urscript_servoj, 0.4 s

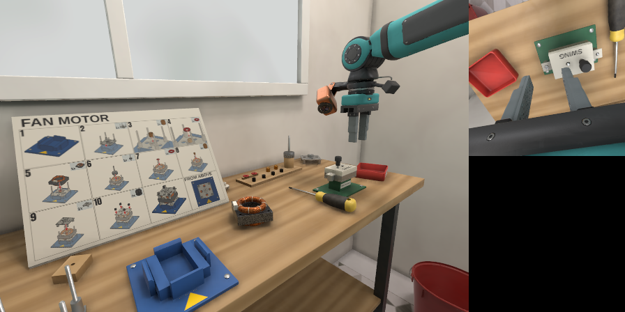R joints -1 -15 114 -1 81 -7, 497 6 159, 0 -1 -100, -14 99 -1, 40. Camera 72 581 262, 90 -38 -22, -40 -91 -5
servoj([-0.0197, -0.2690, 1.9983, -0.0112, 1.4107, -0.1173])
rq_move(162)

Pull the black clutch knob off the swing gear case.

servoj([-0.1821, -0.2743, 2.0118, -0.0001, 1.4070, 0.0043])
